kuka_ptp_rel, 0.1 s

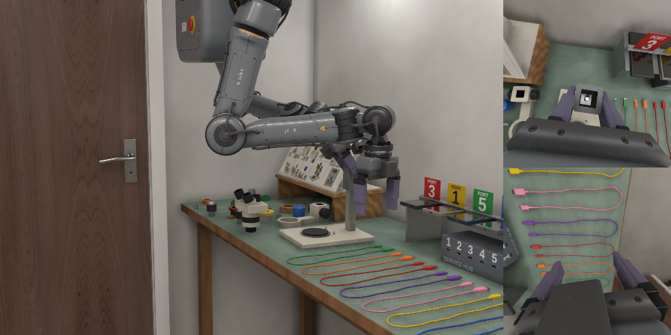R joints -21 -4 20 122 21 -101 35, 270 -380 194, 0 0 -100, -96 -27 0, 94. L joints 26 27 -79 108 21 -79 -120, 428 40 209, 58 0 -82, 1 -100 0, 44. Torso joints 650. Base. Camera -492 -1664 528, 33 93 -16, 94 -33 0

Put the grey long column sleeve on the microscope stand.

R: PTP_REL {A1 -0.05, A2 0.00, A3 0.03, A4 0.06, A5 0.00, A6 -0.03, A7 -0.02}
L: PTP_REL {A1 -0.89, A2 -0.73, A3 -0.27, A4 -2.02, A5 2.12, A6 1.74, A7 -1.76}
L: GRIP(33.8)
